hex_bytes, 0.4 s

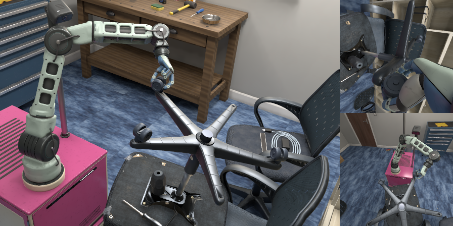R 5 750 1366, -45 62 -65, 89 28 -35, 47, tips 12 10 105, 20 69 105, 5 70 105, -9 36 47, -18 35 42. Camera 1864, 4 55 84, 100 -7 0

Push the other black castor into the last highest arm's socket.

84180E83981E7FA7E69AF800800800800800800800800800800800800800800800
